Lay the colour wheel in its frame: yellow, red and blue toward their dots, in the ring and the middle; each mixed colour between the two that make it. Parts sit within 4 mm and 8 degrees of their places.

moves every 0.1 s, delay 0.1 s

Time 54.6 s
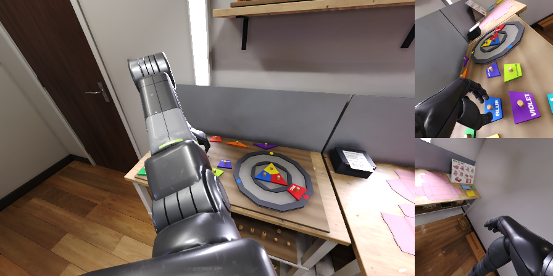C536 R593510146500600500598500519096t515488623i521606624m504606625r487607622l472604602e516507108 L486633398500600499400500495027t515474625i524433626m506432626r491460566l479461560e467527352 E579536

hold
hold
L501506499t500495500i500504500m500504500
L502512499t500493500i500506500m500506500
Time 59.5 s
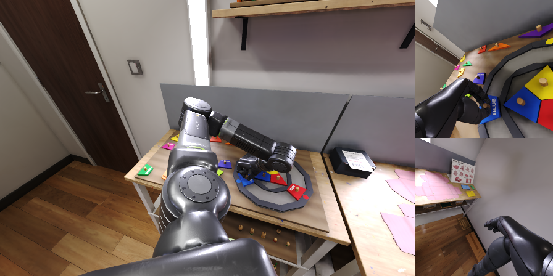C536 R592510146500600500598500519096t515488623i521606624m504606625r487607622l472604602e515508108 L538635358489599498555504417005t515464625i524443626m507444626r490459563l478461557e489562364 E579536

L502502500502499494500
L498504499503500488500
L497503499502501490500
hold
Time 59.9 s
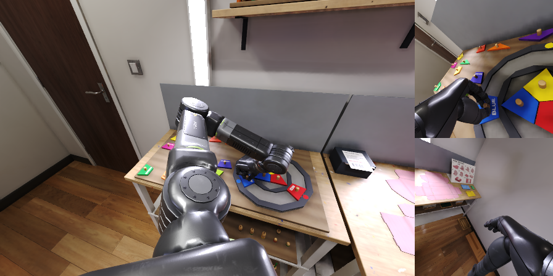C536 R592510146500600500598500519096t515488623i521606624m504606625r487607622l472604602e516508108 L538636358500600501556501417005t515464625i524443626m507444626r490459563l478461557e485561364 E579536

hold
hold
hold
L501500500t500498499i500501499m500501499
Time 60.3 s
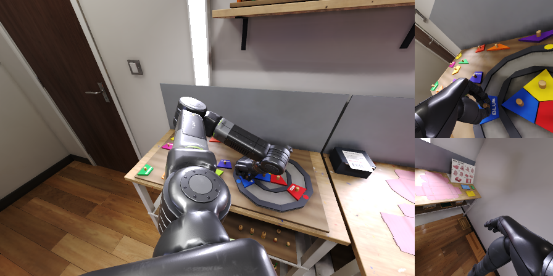C536 R592510146500600500598500519096t515488623i521606624m504606625r487607622l472604602e515508108 L538636358500600501556500417005t515464625i524444626m507443626r490459563l478461557e484561364 E579536

L501501500t500501500i500499500m500501500
Lm500499500
L501498500t500502500i500498500m500498500
L501491500t500502500i500497500m500497500
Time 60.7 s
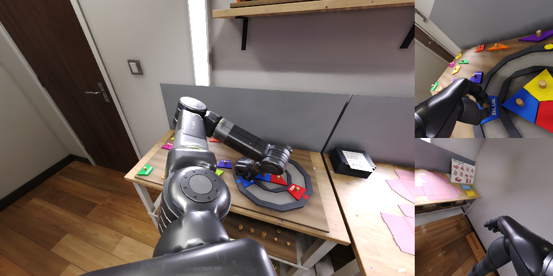C536 R592510146500600500598500519096t515488623i521606624m504606625r487607622l472604602e516508108 L538636358501600501556500417007t515465625i524442626m507442626r490459563l478461557e485561364 E579536

L500484501t500503500i500497500m500497500
L495481505t500507500i500492500m500492500r500500501l500500501
L488482512t500508500i500492500m500491500r500500502l500500502
L475488524m500494500
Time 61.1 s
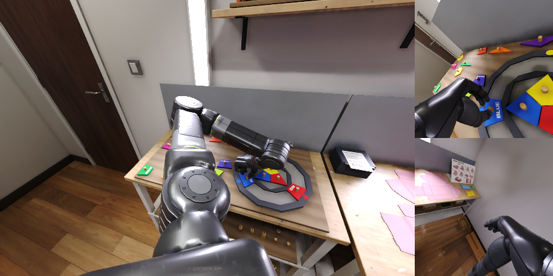C536 R592510146500600500598500519096t515488623i521606624m504606625r487607622l472604602e515508108 L535629360501600501556500417021t515471625i524435625m507435626r490459564l478461558e479559363 E579536

L465494535r500500502e450490488
L458497541l501500501
L458499541r500501501
L458499540
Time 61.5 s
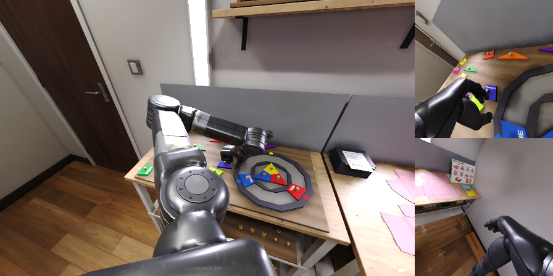C536 R592510146500600500598500519096t515488623i521606624m504606625r487607622l472604602e516508108 L520628375501600500556500417027t515474625i524432626m507433626r490459566l479461559e460555357 E579536

L459499540
L459499541
L459499541500501500500e473493481
L458499541e476495482
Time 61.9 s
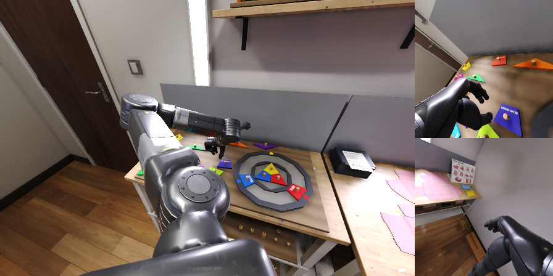C536 R593510146500600500598500519096t515488623i521606624m504606625r487607622l472604602e516508108 L503628392501600500555500417027t515474625i524432626m507433626r490460566l479461559e447551349 E579536

L457499540e480496484
L458499540e486496488
L459499540e490496491
L459499540e493499494
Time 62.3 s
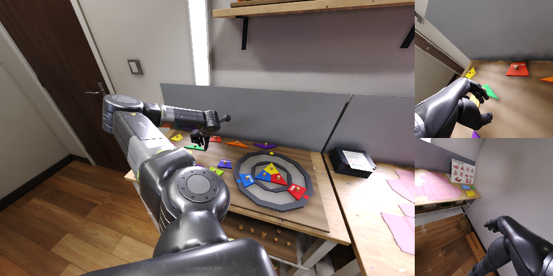C536 R593509146500600500598500519096t515488623i521606624m504606625r487607622l472604602e516507108 L486628408501600500555499416027t515474625i524432626m507433626r490460566l479461559e441549344 E579536

L458499541e495501496
L459499540e498503499
L458499541500501501500e502505502
L459498540
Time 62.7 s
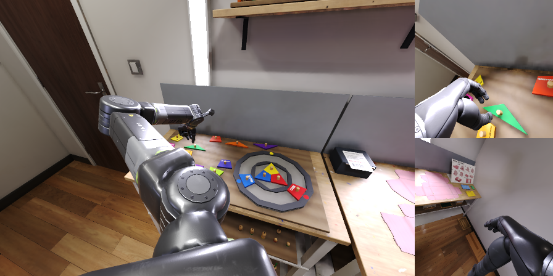C536 R593510146500600500598500519096t515488623i521606624m504606625r487607622l472604602e516507108 L469628425501600499555499416027t515474625i524432626m507433626r490460566l479461559e440550344 E579536

L460499540
L463504537
L467509533
L476511524
